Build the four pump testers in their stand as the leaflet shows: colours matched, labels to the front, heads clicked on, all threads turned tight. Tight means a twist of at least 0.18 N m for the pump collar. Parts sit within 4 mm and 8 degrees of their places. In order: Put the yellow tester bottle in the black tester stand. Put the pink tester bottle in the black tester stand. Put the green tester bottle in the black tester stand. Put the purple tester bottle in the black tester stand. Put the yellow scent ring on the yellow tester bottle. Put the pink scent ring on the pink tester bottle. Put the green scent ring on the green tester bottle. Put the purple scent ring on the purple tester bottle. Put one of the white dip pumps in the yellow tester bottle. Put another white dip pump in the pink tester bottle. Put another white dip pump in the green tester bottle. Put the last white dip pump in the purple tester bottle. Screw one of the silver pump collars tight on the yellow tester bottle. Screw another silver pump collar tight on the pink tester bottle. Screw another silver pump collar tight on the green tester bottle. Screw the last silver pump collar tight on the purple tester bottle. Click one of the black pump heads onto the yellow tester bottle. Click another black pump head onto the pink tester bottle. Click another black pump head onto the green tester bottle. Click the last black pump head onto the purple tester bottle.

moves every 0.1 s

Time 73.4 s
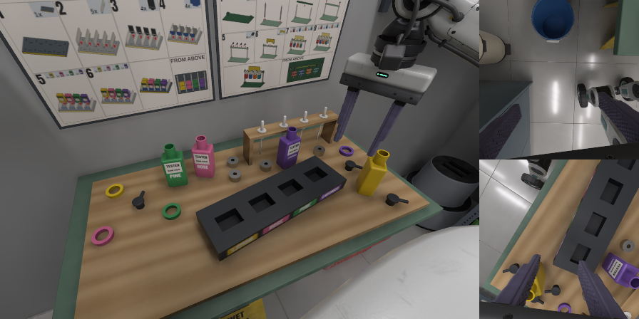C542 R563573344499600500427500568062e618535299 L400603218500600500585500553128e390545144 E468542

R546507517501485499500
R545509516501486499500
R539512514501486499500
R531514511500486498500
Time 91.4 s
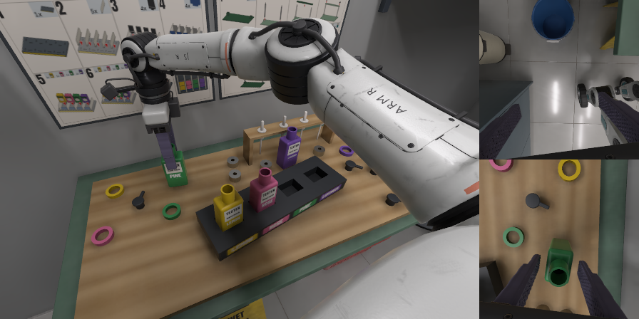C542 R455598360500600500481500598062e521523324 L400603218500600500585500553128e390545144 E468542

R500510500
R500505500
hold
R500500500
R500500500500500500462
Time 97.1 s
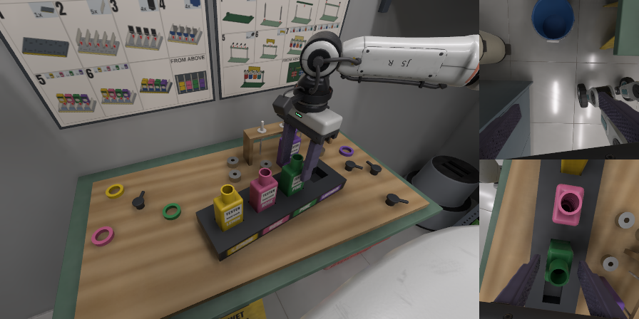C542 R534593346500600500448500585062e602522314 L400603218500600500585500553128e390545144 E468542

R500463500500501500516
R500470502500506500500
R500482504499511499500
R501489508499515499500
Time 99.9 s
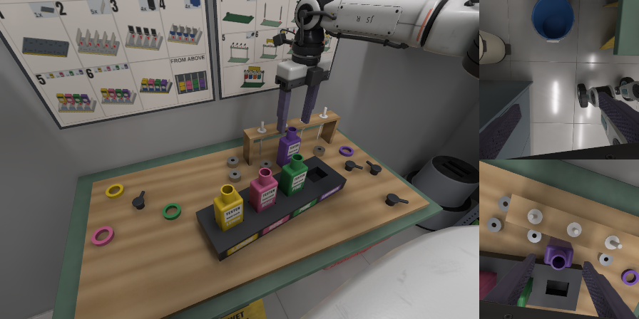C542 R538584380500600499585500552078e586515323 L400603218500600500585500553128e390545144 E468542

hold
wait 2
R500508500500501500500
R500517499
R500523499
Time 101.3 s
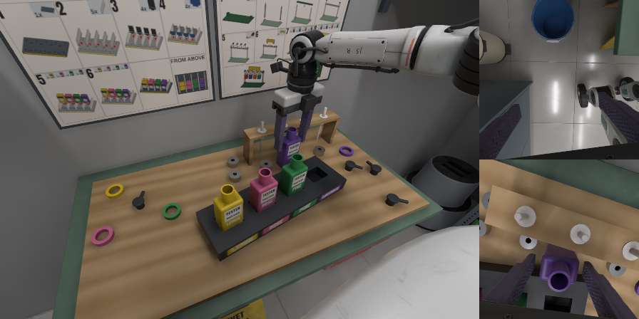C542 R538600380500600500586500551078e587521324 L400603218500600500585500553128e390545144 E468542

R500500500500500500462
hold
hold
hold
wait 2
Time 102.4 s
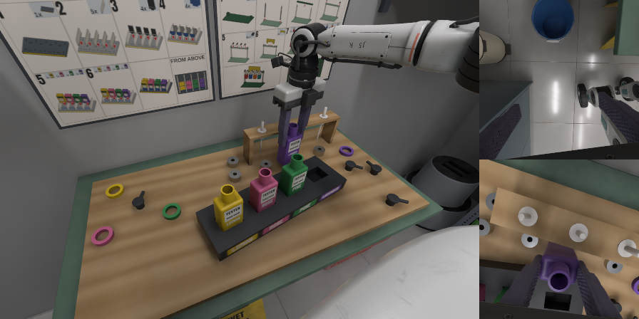C542 R538595379500600500586500551055e588520323 L400603218500600500585500553128e390545144 E468542

R516468479
R524472469
R529479463499499500500
R528491464
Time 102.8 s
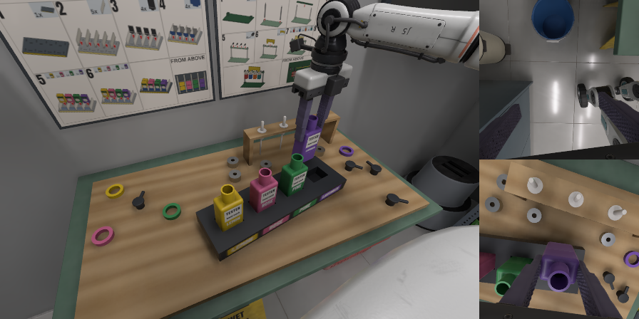C542 R548583367500600501586500551055e602521314 L400603218500600500585500553128e390545144 E468542

R524502469
R514512481499500499500
R505517493
R501512499
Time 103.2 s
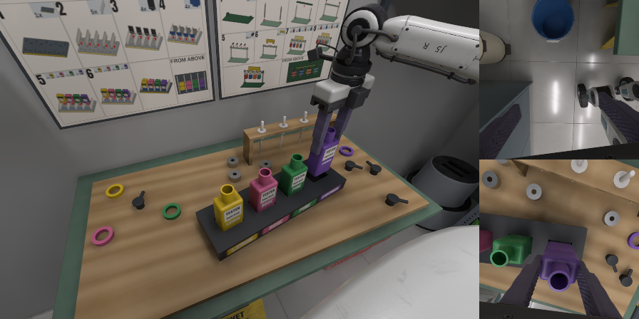C542 R554586358500600501586500552055e610527308 L400603218500600500585500553128e390545144 E468542

hold
hold
hold
R500507500
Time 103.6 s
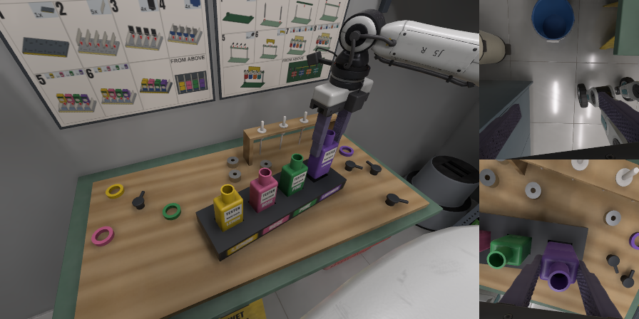C542 R555588358500600500586500552055e610527308 L400603218500600500585500553128e390545144 E468542

R500515500
R500517500
R501516500
R500513500
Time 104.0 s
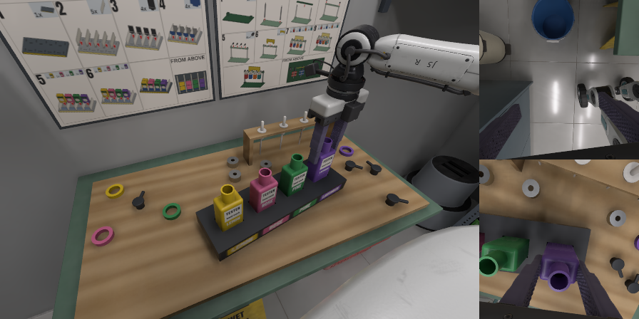C542 R555595358501600500586500552055e610528308 L400603218500600500585500553128e390545144 E468542

R500509500
hold
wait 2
R500500500500500500517
hold
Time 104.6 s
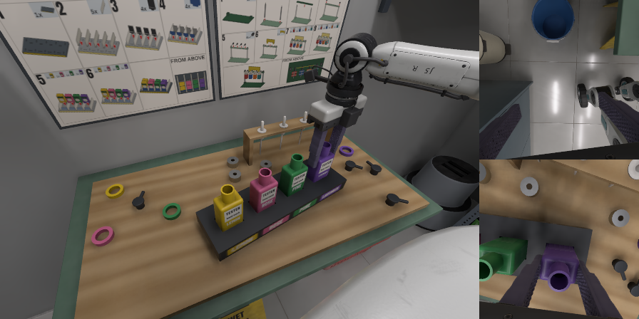C542 R555597358500600500586500552055e610529308 L400603218500600500585500553128e390545144 E468542

hold
hold
hold
hold
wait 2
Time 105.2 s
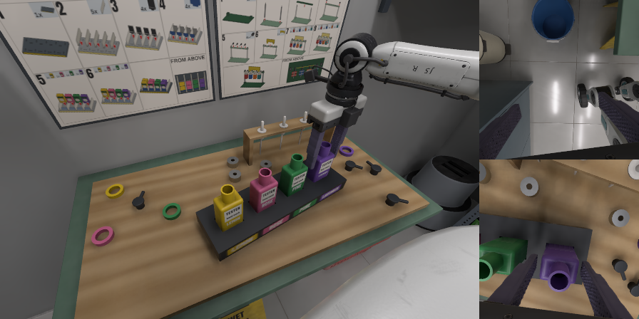C542 R555597358500600500586500552072e610529308 L400603218500600500585500553128e390545144 E468542

R500490500
R500478500
R499467500
R497461500500500500496
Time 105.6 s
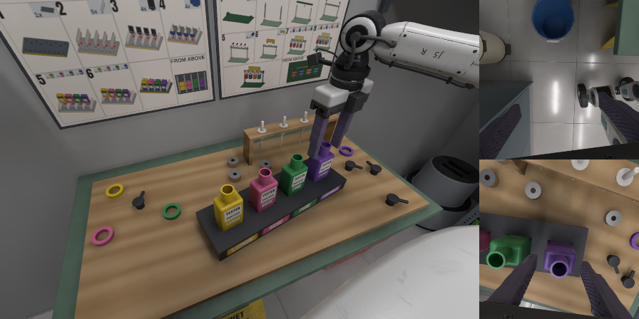C542 R555588358500600500586500552072e610528308 L400603218500600500585500553128e390545144 E468542

R487464499501500501500
R473473498502500502500e488482508
R460487498503499501500
R451497497504500501500
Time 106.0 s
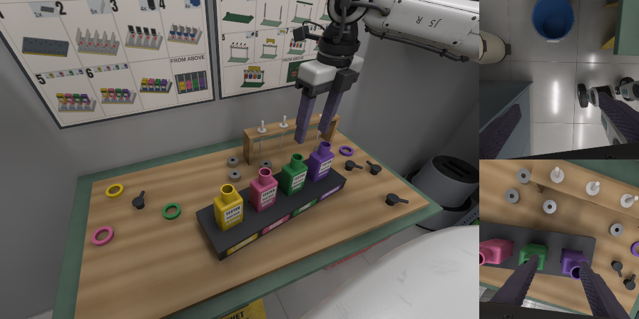C542 R541576357498600504585499552068e605521312 L400603218500600500585500553128e390545144 E468542

R448505497503500502500
R448509497503500503500
R448511497503500503500
R448512497504500503500e467488515
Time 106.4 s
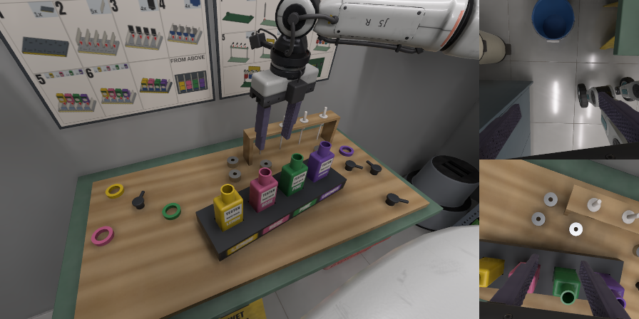C542 R518580356496599509585499552068e592515319 L400603218500600500585500553128e390545144 E468542

R448512497504500503500e467489513
R449511497503500503500e464492513
R449512498503500503500e462495512
R448512498504500503500e460497510
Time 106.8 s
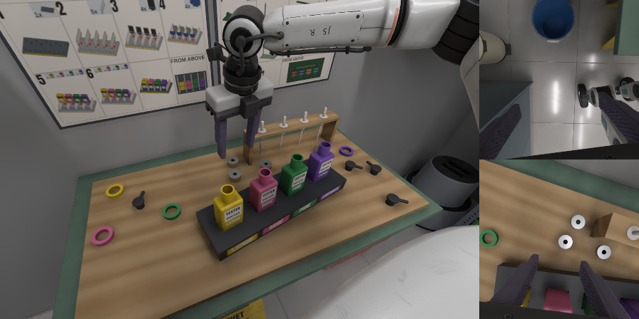C542 R495585355493599514586499552068e575511325 L400603218500600500585500553128e390544144 E468542

R448511497504500503500e459498508
R448511497504500504500e458500506
R448511498504499504500
R448511498504499503500
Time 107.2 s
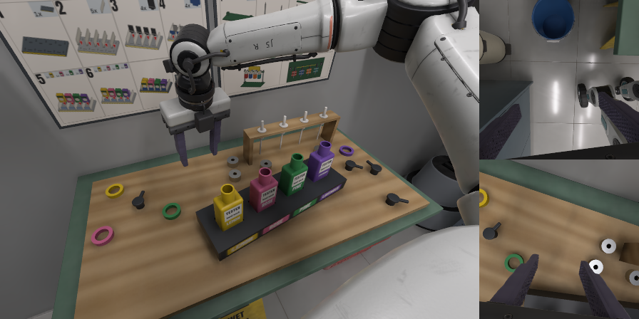C542 R472590353489597519585500552068e555510328 L400603218500600500585500553128e390545144 E468542

R448511498504500503500
R448511498504500503500
R449511498504500503500
R449511497504500503500
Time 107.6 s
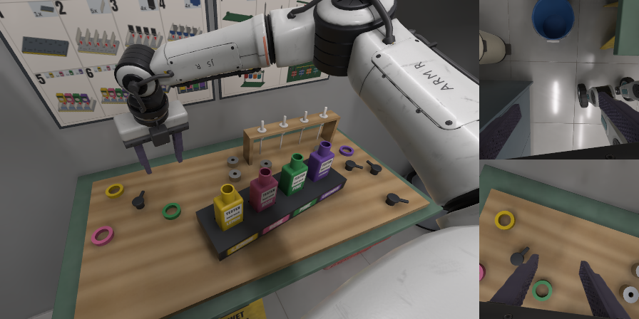C542 R452594352486596523585500552068e535514327 L400602218500600500585500553128e390545144 E468542

R449511498504500503500
R448511498504500503500
R448511498504500503500
R450512498504500503500
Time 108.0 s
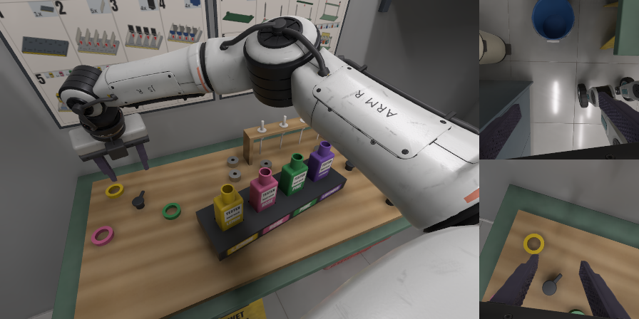C542 R427600351483594529586500552068e514521320 L400603218500600500585500553128e390545144 E468542

R455514499504500503500
R463517500505500503500
R477518501
R489516502504500502500
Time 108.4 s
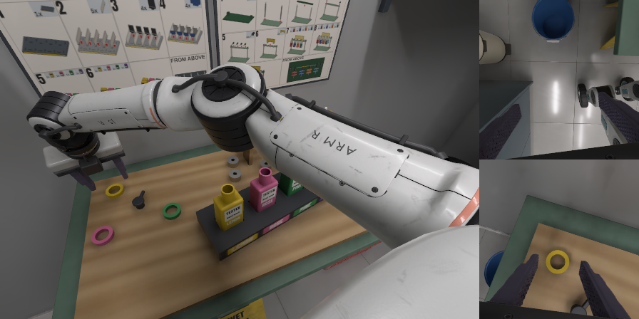C542 R413608350480592533586500552068e499531309 L400603218500600500585500553128e390545144 E468542

R496510503
R499503501501499501500
R500500501
hold
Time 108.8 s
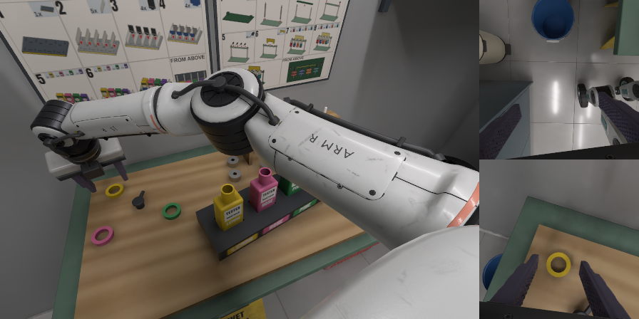C542 R413609350479591535585500552068e498533309 L400603218500600500585500553128e390545144 E468542

hold
R500508501
R500515502
R499517502
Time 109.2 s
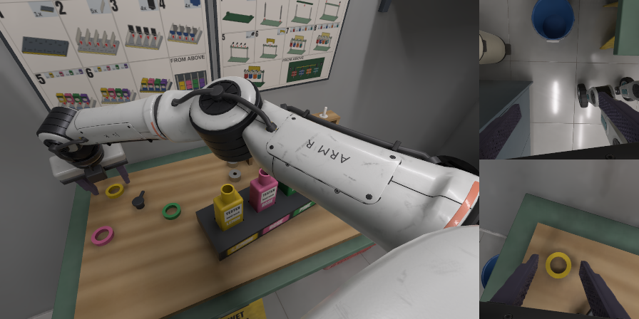C542 R412612351479591534585500552068e498535309 L400603218500600500585500553128e390545144 E468542

R499514501
R500511500
R500508500
R500505500
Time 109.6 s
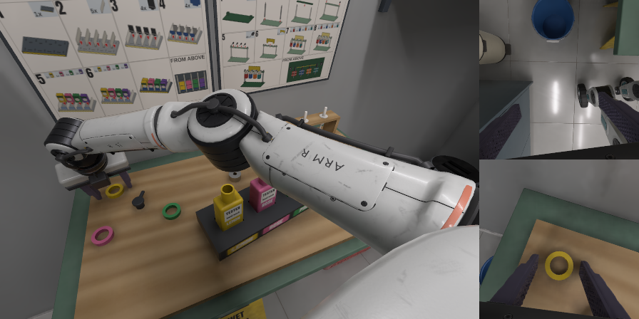C542 R412618351479591535585500552068e497538308 L400603218500600500585500553128e390545144 E468542

hold
hold
R500500500500500500462
hold
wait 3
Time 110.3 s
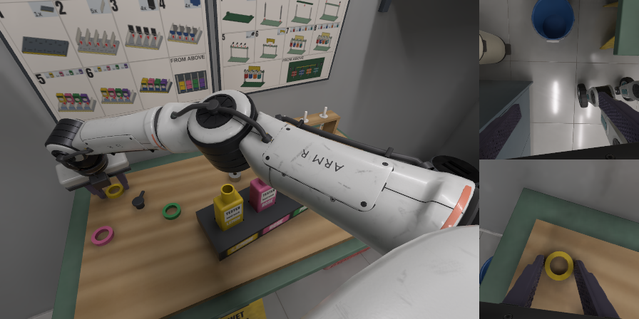C542 R412618351479591535585500552050e497539308 L400603218500600500585500553128e390545144 E468542

hold
hold
hold
R501490500
R504480499500501500500
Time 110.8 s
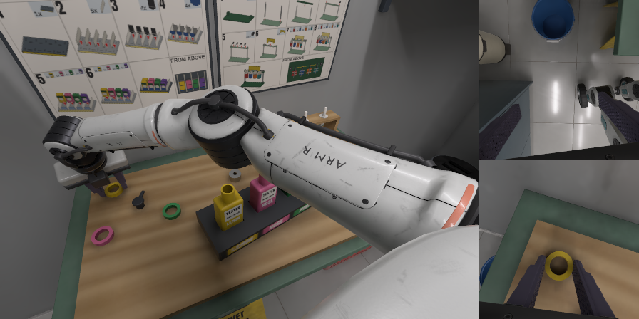C542 R412617351479591535585500552044e497537308 L400603218500600500585500553128e390545144 E468542

R514474496500502500500e516471515
R525473491500502500500
R536474488499502500500
R542476486499503499500
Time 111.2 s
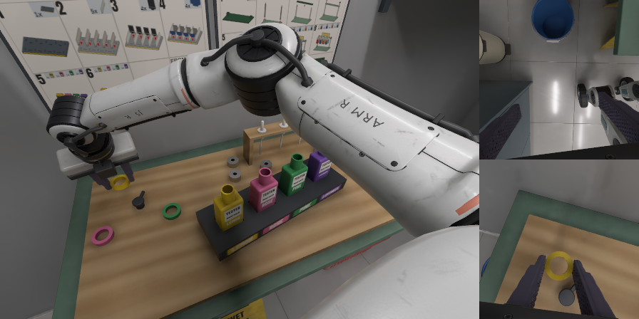C542 R425604346479591536587501550044e508523317 L400603218500600500585500553128e390545144 E468542

R544478485499503499500
R544478485499502499500
R544478485499502499500
R544478485499503499500
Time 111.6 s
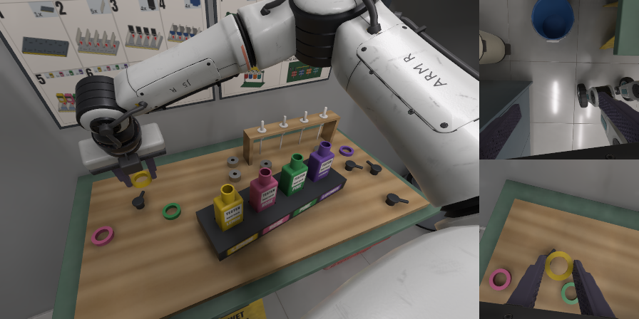C542 R444594340480591536588501547044e526509322 L400603218500600500585500553128e390545144 E468542

R544479485499503499500
R544479486500503499500e536477500
R544478486500503498500e536478497
R543478485e538481496
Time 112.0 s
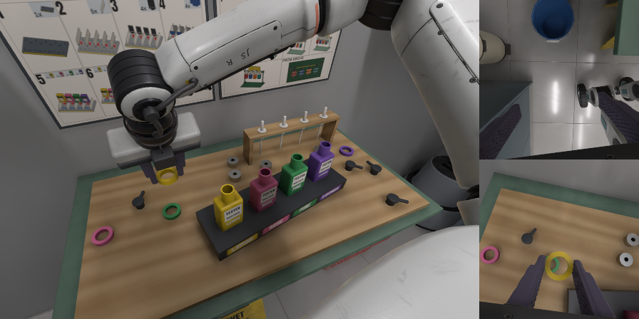C542 R463584333482591537590500543044e543499323 L400603218500600500585500553128e390545144 E468542

R543479485499502499500
R544479485499503499500
R545481485499503499500
R545485485500503499500
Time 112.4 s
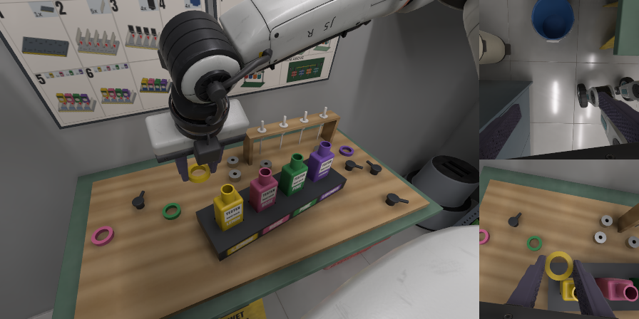C542 R482575326483591537592501540044e561494320 L400603218500600500585500553128e390545144 E468542

R541495486500503499500
R533505489
R520513494499502499500
R508516498e499503501
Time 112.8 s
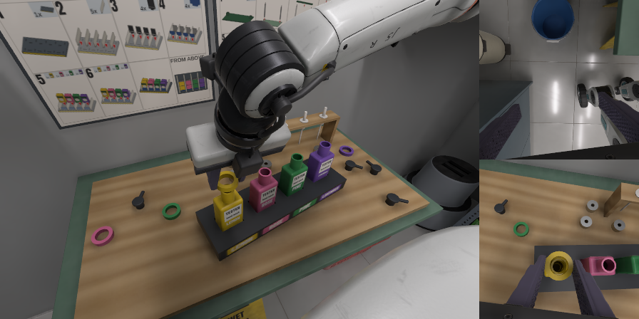C542 R494577322484591538593501538044e573496319 L400603218500600500585500553128e390545144 E468542

R501511499500501499500
hold
hold
hold
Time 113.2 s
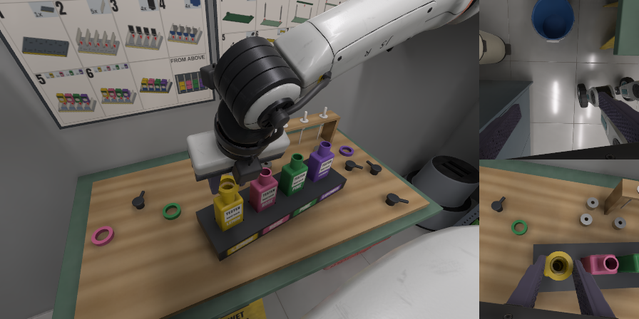C542 R494580322485591538593500537044e572496319 L400603218500600500585500553128e390545144 E468542

R500501501
R500503501
R501504501
R501505500
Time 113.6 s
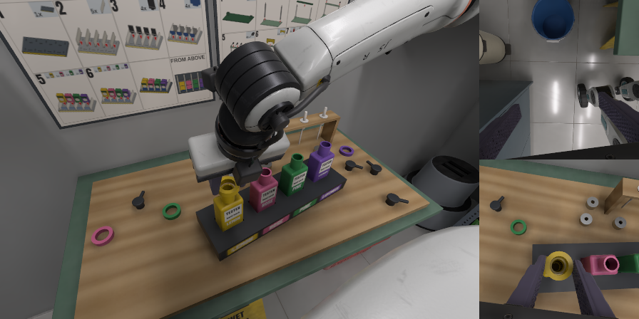C542 R494581322485591538593500537044e572496320 L400603218500600500585500553128e390545144 E468542

R500505500
R499505500
R500508500
R501500500
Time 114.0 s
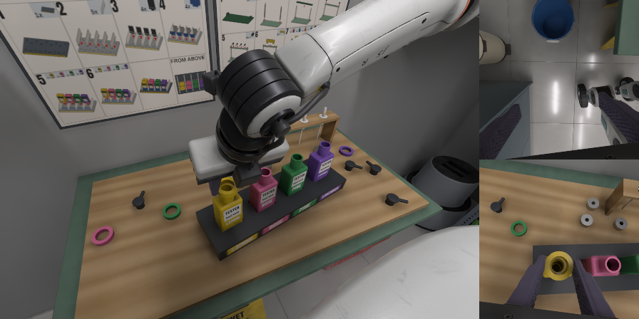C542 R494582323484591539593500537044e572497320 L400603218500600500585500553128e390545145 E468542

hold
hold
hold
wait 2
R500501499
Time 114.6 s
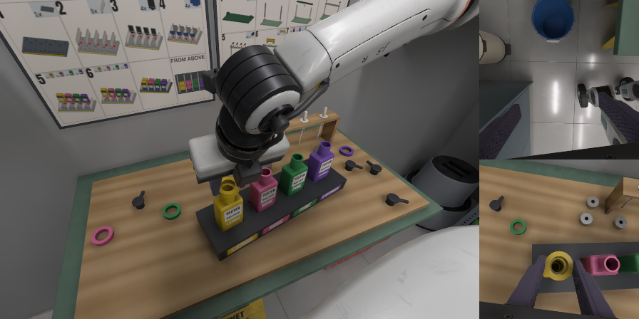C542 R494581322485591538593500537044e572497320 L400603218500600500585500553128e390545144 E468542

R500501498500500501500
R500503499
R500505500
hold
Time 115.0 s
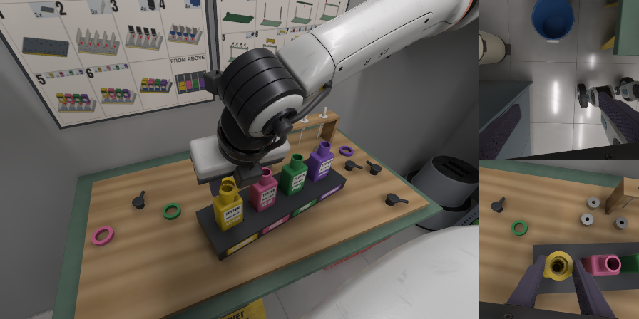C542 R494582322484591539593501537044e572497320 L400603218500600500585500553128e390545144 E468542

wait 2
R501502499
R501499499
R500499501499500499500
hold
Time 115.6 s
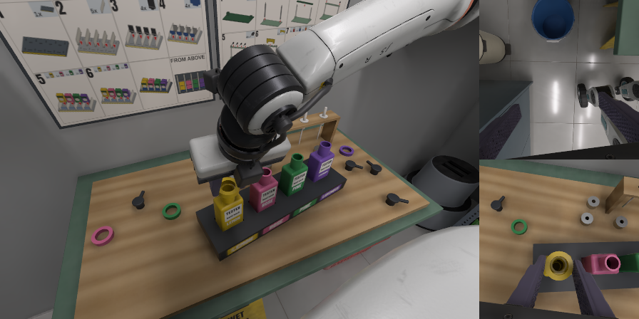C542 R494581322485591538593501537044e572497320 L400603218500600500585500553128e390545144 E468542

R500501501
R500502500
R500503500
R500504500
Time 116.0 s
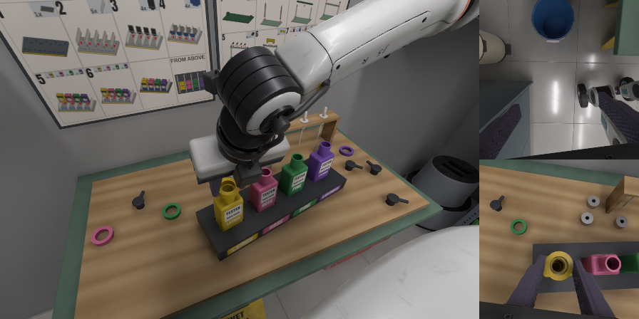C542 R494582322485591538593500537044e572498320 L400603218500600500585500553128e390545144 E468542

hold
hold
hold
R500501500
R500504500
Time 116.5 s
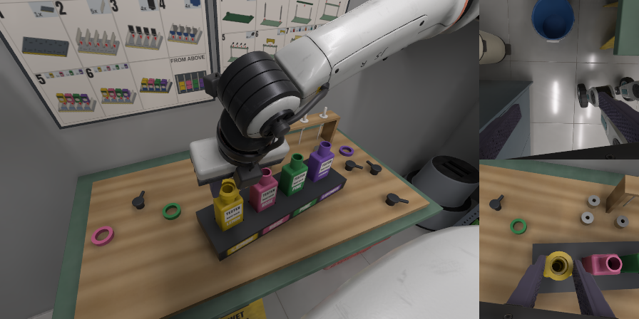C542 R494583322485591538593500537044e572498320 L400603218500600500585500553128e390545144 E468542

R500506500
R500506500
R500505500
R500505500
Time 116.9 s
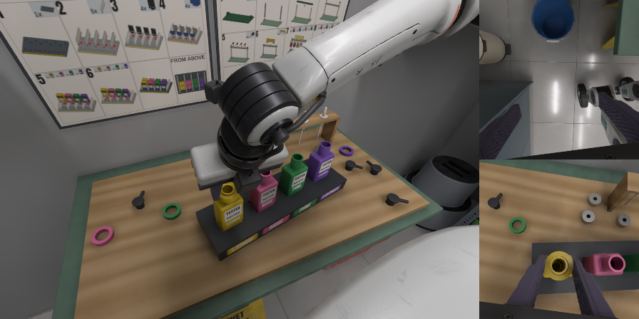C542 R494585322485591538593501537044e571499321 L400603218500600500585500553128e390545144 E468542

R500506500
R500506500
R500506500
R500505500
